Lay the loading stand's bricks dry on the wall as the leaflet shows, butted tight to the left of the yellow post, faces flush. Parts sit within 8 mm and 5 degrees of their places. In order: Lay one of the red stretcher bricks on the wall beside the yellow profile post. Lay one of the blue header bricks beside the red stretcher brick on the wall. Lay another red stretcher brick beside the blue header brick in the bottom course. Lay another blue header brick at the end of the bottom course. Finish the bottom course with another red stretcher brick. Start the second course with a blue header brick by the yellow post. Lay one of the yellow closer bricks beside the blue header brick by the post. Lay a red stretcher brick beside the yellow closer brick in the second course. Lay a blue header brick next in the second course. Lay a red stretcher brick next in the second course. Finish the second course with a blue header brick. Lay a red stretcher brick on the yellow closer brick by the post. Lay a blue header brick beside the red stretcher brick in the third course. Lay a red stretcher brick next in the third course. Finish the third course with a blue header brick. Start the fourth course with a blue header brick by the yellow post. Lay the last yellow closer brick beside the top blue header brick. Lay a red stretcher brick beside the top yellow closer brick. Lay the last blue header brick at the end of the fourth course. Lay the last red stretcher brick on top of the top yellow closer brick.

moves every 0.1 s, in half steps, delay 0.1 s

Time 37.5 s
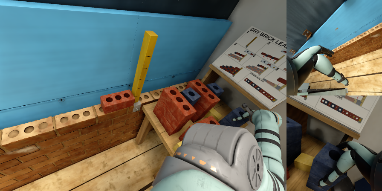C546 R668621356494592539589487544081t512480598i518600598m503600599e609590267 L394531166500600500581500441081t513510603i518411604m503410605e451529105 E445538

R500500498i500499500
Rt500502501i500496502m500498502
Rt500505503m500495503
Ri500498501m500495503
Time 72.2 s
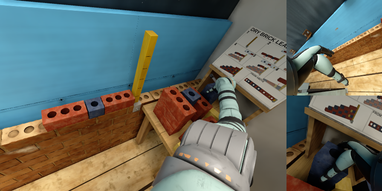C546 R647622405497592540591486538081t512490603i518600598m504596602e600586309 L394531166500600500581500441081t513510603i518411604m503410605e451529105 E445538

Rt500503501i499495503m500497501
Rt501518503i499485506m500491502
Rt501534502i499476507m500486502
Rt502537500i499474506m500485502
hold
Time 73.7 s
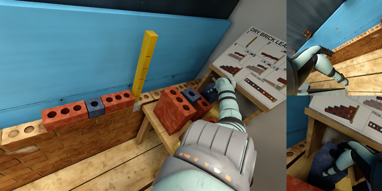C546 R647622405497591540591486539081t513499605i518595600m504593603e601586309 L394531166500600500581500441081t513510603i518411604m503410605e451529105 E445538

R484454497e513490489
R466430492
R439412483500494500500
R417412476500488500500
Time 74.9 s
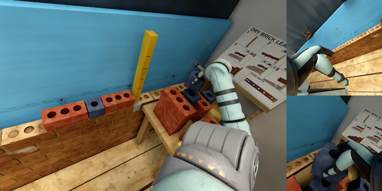C546 R593595388485594531565486575081t511498605i518594600m503592603e606590293 L394531165500600500581500441081t513510603i518411604m503410605e451529105 E445538

R378492468496454496500e502496502
R378494470496454496500
R378496470498456496500
R378500470498456496500
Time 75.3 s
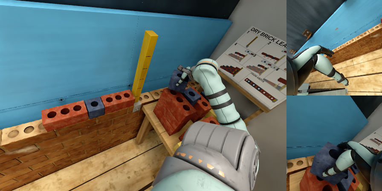C546 R567596380481596521536486592081t512498605i517594600m503592603e606589293 L394531165500600500581500441081t513510603i518411604m503410605e451529105 E445538

R376502470498458498500
R376504470500460498500
R378506470500462500500
R378506470500466502500e468512550
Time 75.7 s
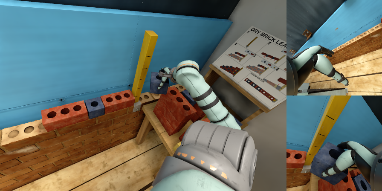C546 R540599373478597514506487599081t512498605i517594600m503592603e603589300 L394531165500600500581500441081t513510603i518411604m503410605e452529105 E445538

R378506470500470502500
R378508470500472504500
R380510468500476506500
R380510468500478506500
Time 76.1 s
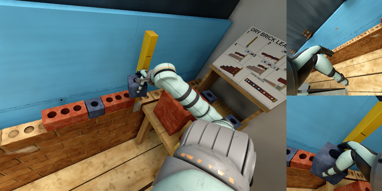C546 R514604365474596508484487598081t512498605i517594600m503592603e595592311 L394531165500600500581500441081t513510603i518411604m503410605e452529105 E445538

R380510468500482506500e425526556
R382510466500484508500
R382512466498486508500t500534499
R382512466498488508500
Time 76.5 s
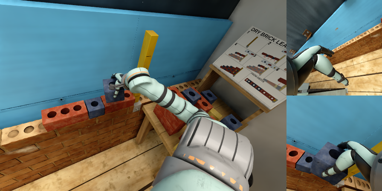C546 R488608357470595504473487595081t512498605i517594600m503592603e579597322 L395531165500600500581500441081t513510603i518411604m503410605e452529105 E445538

R382512464498490508500
R382512464499490510500
R382514464499490510500
R382514464498490508500
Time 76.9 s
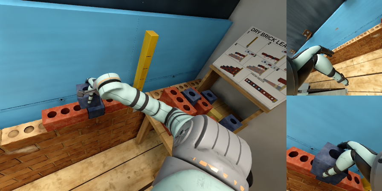C546 R462614349465594500467488593081t511498605i517594600m503592603e557604325 L395531165500600500581500441081t513510603i518411604m503410605e452529105 E445538

R382512462500490506500
R384512462500490506500
R384514462500490506500
R386516462500490504500
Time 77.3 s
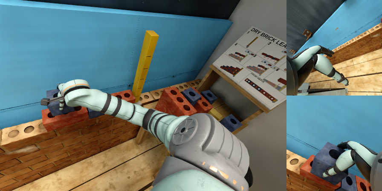C546 R436620340463593496460488591081t510498605i517594600m503592603e535609323 L395531165500600500581500441081t513510603i518411604m503410605e453529105 E445538

R386520462500492504500e403488485
R390526461t503534499i499481505m502484502e405482481
R404532467e417482474
R420538472e431484473
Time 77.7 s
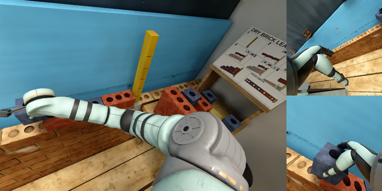C546 R412628331462592494457488589081t511498605i517594600m503592603e514607318 L395531165500600500581500441081t513510603i518411604m503410605e453529105 E445538

R451550482e455490480
R478562493e479498485
R498564502e494504490
R510558505
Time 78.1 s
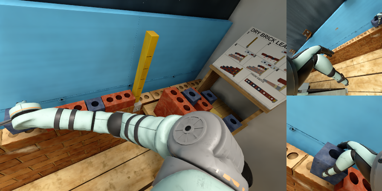C546 R402642327462592494457488589081t512498605i518594600m503592604e504605312 L395531165500600500581500441081t513510603i518411604m503410605e453529105 E445538

R512540503
R508520502
R506504502
hold
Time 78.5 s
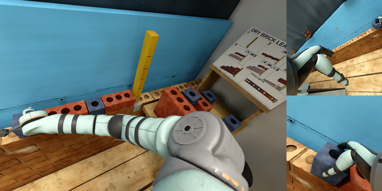C546 R403652328461592494457488589081t511498605i518594600m503592604e505607311 L395531165500600500581500441081t513510603i518411604m503410605e453529105 E445538

R504490500
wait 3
R504490500
R504488500
hold
hold
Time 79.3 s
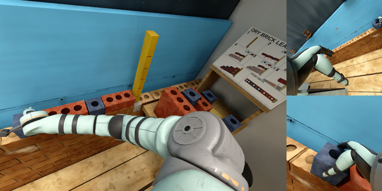C546 R404652328461592494457488589081t511498605i518594600m503592604e506607311 L395531165500600500581500441081t513510603i518411604m503410605e453529105 E445538

hold
R512498505502500506500
R518506509504498510500
R516506507
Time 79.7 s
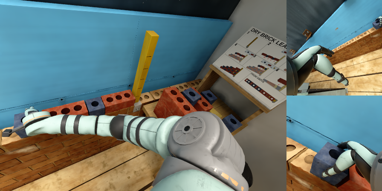C546 R405653329459591495457486589081t511498605i517594600m503592604e507607311 L395531165500600500581500441081t513510603i518411604m503410605e453529105 E445538

R512502503t504534499i499482504m501484501
R506500502
R502502500t502526501i499487504m501488502
Rt500509501i500496502m500496501
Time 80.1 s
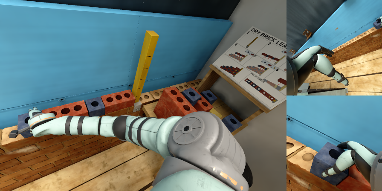C546 R406655330458590495457484589081t512498605i517594600m503592604e509609312 L395531165500600500581500441081t513510603i518411604m503410605e453529105 E445538

Rt499500500i500501500m500501500
Rt499499500i500501499m500501499
Rt499499500i500501499m501502499
Rt500499500i500501499m501502498
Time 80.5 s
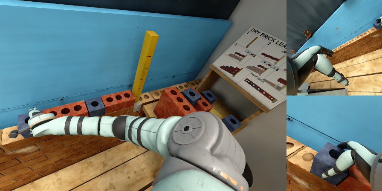C546 R406655330457590495457484589081t512495604i517597599m503594603e509609312 L395531165500600500581500441081t513510603i518411604m503410605e453529105 E445538

Rt500499500i500501499
Ri500501499m500501499
hold
Rm500499501
Rm500498501
Rt499502500i500498501m500497501
Ri500497502m500498501
Rt499502500i500496503m500498501
Rt501494498i500505498m500501500
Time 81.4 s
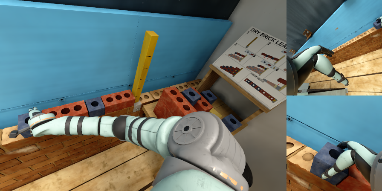C546 R406655330458590495457484589081t511494604i518597598m503595602e509609312 L395531165500600500581500441081t513510603i518411604m503410605e453529105 E445538

Rt502498500i500503499m500499500
Rt502503501i500499500m500498500
Rt501494497i500493504m500499500
R502498500t500493497i500494504m500500501
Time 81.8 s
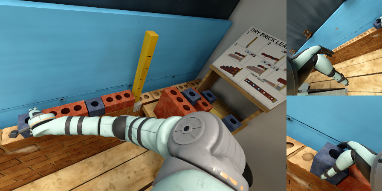C546 R406655330458590495457484589081t513493604i518599598m503594602e509609312 L395531165500600500581500441081t513510603i518411604m503410605e453529105 E445538

Rt500492497
Ri500495503
Ri500494503
Ri500493503
R502494498t500495497i500499500m500505496
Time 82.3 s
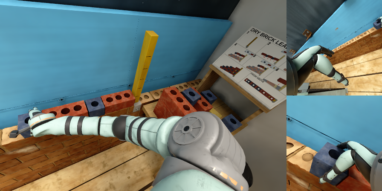C546 R406655331457590496457484589081t513485601i518597600m503595603e509609312 L395531165500600500581500441081t513510603i518411604m503410605e452529105 E445538

R504484498t499495497i500499499
R512466501i500500499
R524448509t500498499i500501499e525496523
R545440520500504502500i500502499e543498528
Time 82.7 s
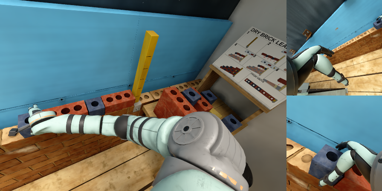C546 R407650331457590495457484589081t512480598i518596599m503599599e511609313 L395531165500600500581500441081t513510603i518411604m503410605e453529105 E445538

R570442529500508502500i500502499e561504525
R588452534500512500500e571508520
R598464537498516498500e577510514
R602472535498520500500e576510506
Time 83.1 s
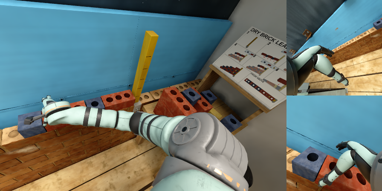C546 R423639338457590498463484592081t513480598i518598598m503599599e523610319 L395531165500600500581500441081t513510603i518411604m503410605e452529105 E445538

R604476533500522500500
R604478531500524498500
R606480529500526498500
R607482527500526500500e573504486
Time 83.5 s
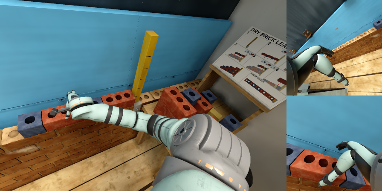C546 R445634346457590505479485597081t513480598i518599598m503600599e541612319 L395531165500600500581500441081t513510603i518411604m503410605e452529105 E445538

R607482527500528500500e571500484
R607482523500530498500e565502477
R609482523500530498500
R609482523498532498500
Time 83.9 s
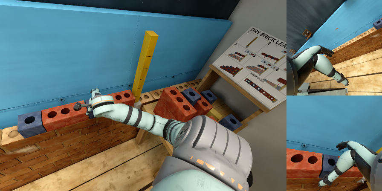C546 R468630353459590513499485599081t513480598i518599598m503600599e557613316 L395531165500600500581500441081t513510603i518411604m503410605e452529105 E445538

R607482521498532498500
R605480521500532498500e550498467
R605478523500534500500e547496470
R605476525500534500500e540498468
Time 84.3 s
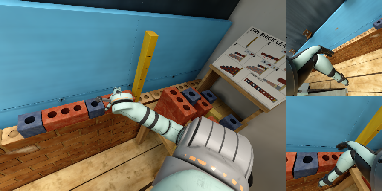C546 R491626359463591521522486597081t513480598i518599598m503600599e570613309 L394531165500600500581500441081t513510603i518411604m503410605e452529105 E445538

R605474525500534498500e535498470
R605470527500534498500e527496473
R604470529500534498500e523498477
R602470529500532498500e517498481
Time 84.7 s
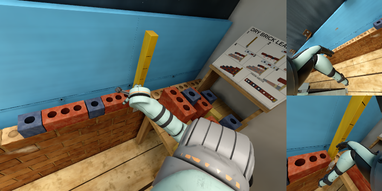C546 R513620366469591529545487588081t513480598i518599598m503600599e579611303 L394531165500600500581500441081t513510603i518411604m503410605e452529105 E445538

R602468529500532498500e515498485
R604466529500532498500e513494489
R603468527500532498500e514494491
R605470523500530498500e516492491
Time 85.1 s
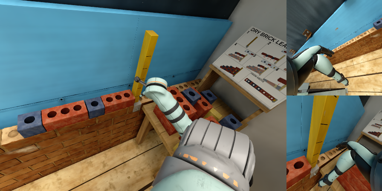C546 R535613373477591534564487576081t513480598i518599598m503600599e584610299 L394531165500600500581500441081t513510603i518411604m503410605e452529105 E445538

R607472519500528498500e519490489
R609476513500528498500e523486487
R608480507500526498500e529484483
R610484502500524500500e533482476
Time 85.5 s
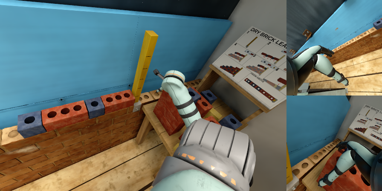C546 R558608378485591538578487561081t513480598i518599598m503600599e588608297 L394531165500600500581500441081t513510603i518411604m503410605e452529105 E445538

R610486496500522500500e533480472
R610488492500520498500e535476470
R610488493500518498500e534474468
R600488493500514498500e531474470
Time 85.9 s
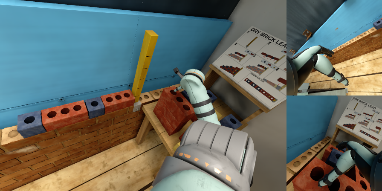C546 R583605378491592539586488549081t513480598i518599598m503600599e596603291 L394531165500600500581500441081t513510603i518411604m503410605e452529105 E445538

R586488496
R566490497
R542490498
R522492499
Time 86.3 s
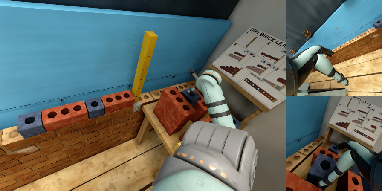C546 R599604379493592539588487545081t513480598i518599598m503600599e602598286 L394532166500600500581500441081t513510603i518411604m503410605e451529105 E445538

R510496500
hold
hold
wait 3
R500498500
